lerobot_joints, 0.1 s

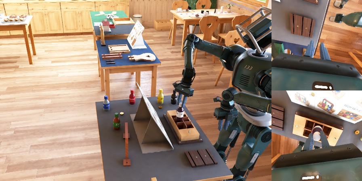R joints 111 19 -118 99 -81 58 45, 476 -31 1041, 17 11 -98, 51 -86 0, 24. L joints 110 70 -111 128 -86 84 -33, 350 272 1058, 0 -1 -100, -100 0 0, 22. Torso joints 483. Base. Camera 1047 1312 1904, -18 -86 -47, -98 19 1
{"right_j1.pos": 110.8, "right_j2.pos": 18.6, "right_j3.pos": -118.4, "right_j4.pos": 98.6, "right_j5.pos": -81.1, "right_j6.pos": 58.2, "right_j7.pos": 45.0, "right_grip.pos": 22, "left_j1.pos": 109.9, "left_j2.pos": 69.6, "left_j3.pos": -110.8, "left_j4.pos": 128.2, "left_j5.pos": -85.8, "left_j6.pos": 83.9, "left_j7.pos": -33.0, "left_grip.pos": 20, "t1.pos": 483.3, "forward.pos": 0.0, "left.pos": 0.0, "turn_left.pos": 0.0}

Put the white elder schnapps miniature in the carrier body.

{"right_j1.pos": 109.3, "right_j2.pos": 18.3, "right_j3.pos": -118.5, "right_j4.pos": 96.8, "right_j5.pos": -81.2, "right_j6.pos": 57.6, "right_j7.pos": 43.8, "right_grip.pos": 0, "left_j1.pos": 109.9, "left_j2.pos": 69.6, "left_j3.pos": -110.8, "left_j4.pos": 128.2, "left_j5.pos": -85.8, "left_j6.pos": 83.9, "left_j7.pos": -33.0, "left_grip.pos": 20, "t1.pos": 483.3, "forward.pos": 0.0, "left.pos": 0.0, "turn_left.pos": 0.0}
